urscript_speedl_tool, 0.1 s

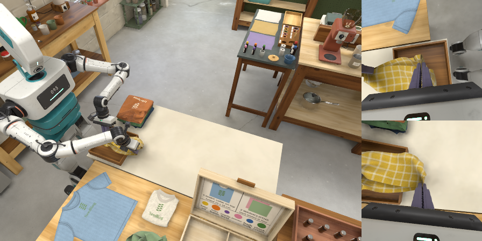R -263 1133 718, 16 96 23, 92 -7 -38, 2. L -444 1136 800, 0 94 -35, -93 12 34, 4. Base. Camera 2018, 0 76 64, 100 0 0

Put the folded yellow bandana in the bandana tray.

speedl(in_tool([-0.012, -0.010, 0.018, 0.03, 0.08, 0.01]), a=5) # right
rq_move(249) # right
speedl(in_tool([-0.005, 0.003, 0.021, -0.03, -0.09, 0.00]), a=5) # left
rq_move(247) # left
set_base([0.000, 0.000, 0.00])
